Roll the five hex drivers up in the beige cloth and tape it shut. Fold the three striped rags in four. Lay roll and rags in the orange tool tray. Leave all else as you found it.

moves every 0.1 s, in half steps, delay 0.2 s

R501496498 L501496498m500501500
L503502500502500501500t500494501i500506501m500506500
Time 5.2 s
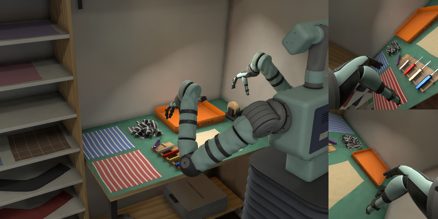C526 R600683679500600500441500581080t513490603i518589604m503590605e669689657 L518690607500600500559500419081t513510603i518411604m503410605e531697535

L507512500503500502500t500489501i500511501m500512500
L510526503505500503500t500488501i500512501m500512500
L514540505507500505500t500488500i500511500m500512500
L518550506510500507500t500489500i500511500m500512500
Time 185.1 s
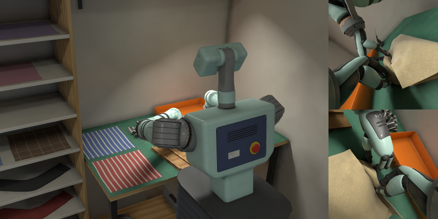C526 R561748689526593475433536565000t513532605i518542605m503537605e628714650 L544751685520597517427526437012t513473605i518448605m504449606e486698601

hold
hold
hold
hold
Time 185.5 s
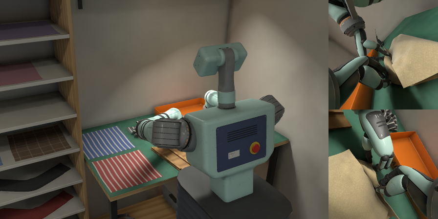C526 R561748689526593475433536565000t514532605i519541605m504537605e628714650 L544751685520597517427526437012t513473604i518448605m504449606e486698601

hold
hold
hold
hold
Lt499501500
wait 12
R500496497500502500500 L498494496
R500494497502504501500 L496492495499500502500
R500492500503506502500 L493486495498500503500t500499500
R500490500503508502500 L493482495497500505500t500499500
R500488497503510502500 L492480494497500505500
R501488496503510502500e499506494 L490480493497500505500
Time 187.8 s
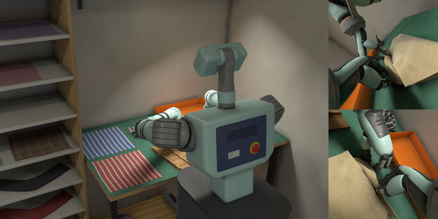C526 R561747689524594475435534568000t514532605i519541605m504537605e629714649 L543749685518597516427524436012t512473605i518448605m504449606e485696601

R502488494505510503500 L491476491497500505500
R502486494505512503500 L491474491497500505500
R503486492505512503500 L491476489497500505500
R503486492505512503500 L490476490496500502500
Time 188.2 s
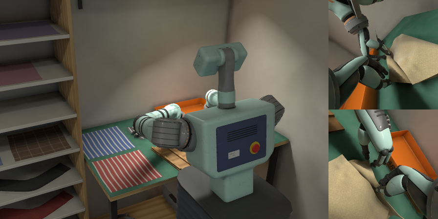C526 R561745689519595476440531574000t514532605i519541605m504537605e630715648 L541745684514598513426519436012t512473604i518448605m504449606e482692602

R503488492505512503500 L491476491496500502500
R503488492505510503500 L493478493498500503500
R502490494503508502500 L495482494498500503500
R501492496502504501500 L497488493
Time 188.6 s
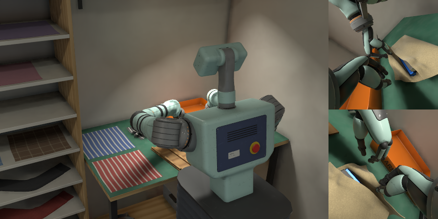C526 R562743688515597478447526580000t514532605i519541605m504537605e632715647 L539741683512599510426516435012t512473604i518448605m504449606e479688602

R500494497502502501500 L499492494
L498494496
hold
hold
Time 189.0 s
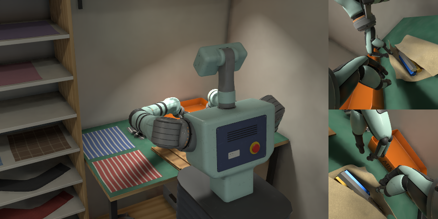C526 R562742687513597479449524582000t514532605i519541605m504537605e633715647 L539739682511599509425514435012t512473604i518448605m504449606e479687602

hold
hold
hold
hold
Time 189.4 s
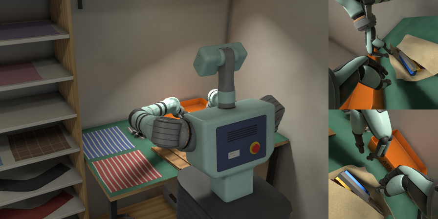C526 R562742687513597479449524582000t514532605i519541605m504537605e633715647 L539739682511599509425514435012t512473604i518448605m504449606e479687602

hold
hold
hold
hold
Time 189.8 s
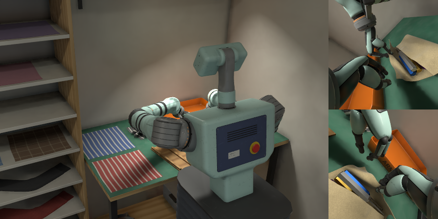C526 R562742687513597479449524582000t514532605i519541605m504537605e633715647 L539739682511599509425514435012t512473604i518448605m504449606e479687602

hold
R501496496503498502500
R501496496507494505500
R502494494510488507500
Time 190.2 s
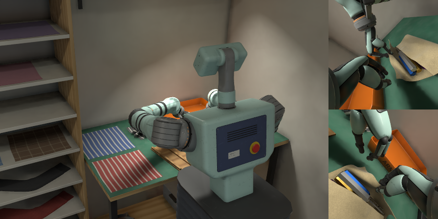C526 R562742687513597480448524582000t514532605i519541605m504537605e633715647 L539739682511599509425514435012t512473604i518448605m504449606e479687602

R502494494513484509500
R501494491515482510500
R501494491515480510500
R503494492515480513500
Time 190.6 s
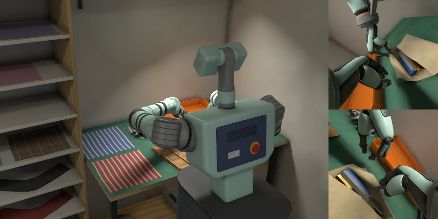C526 R562742687508599489439514578000t514532605i519541605m504537605e638717643 L539739682511599509425514435012t512473604i518448605m504449606e479687602

R502494494515480513500
R502496494514480515500
R503496492514482515500
R503496492512482514500
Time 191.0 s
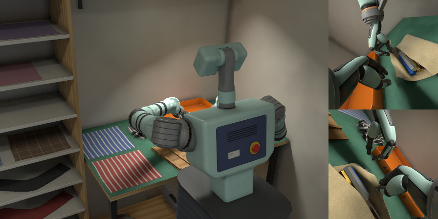C526 R562741686500600501427499569000t514532605i519541605m504537605e644719637 L539739682511599509425514435012t512473604i518448605m504449606e479687602

R502496494510482514500
R502496494507486510500
R501496496505492506500
R500496497502496504500
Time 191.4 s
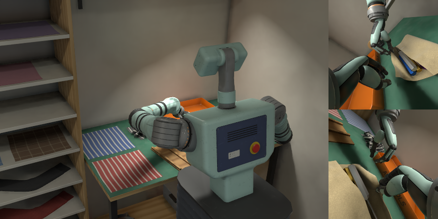C526 R563741685488599509420485558000t513532605i519541605m504537605e648720633 L539739682511599509425514435012t512473604i518448605m504449606e479687602

hold
hold
hold
L502496497499498502500t500502500i500499500m500498499
